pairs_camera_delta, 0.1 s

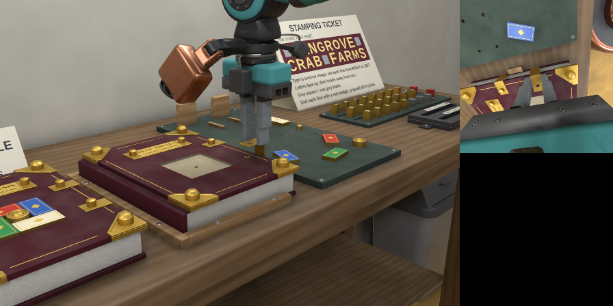R 42 -29 845, 1 95 33, 67 23 -70, 21. Base. Camera 315, -1 -95 -32

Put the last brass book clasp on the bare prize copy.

position x=-1 y=+3 z=+0 grip=-4 | base forward=+0 left=+0 turn_left=+0.0
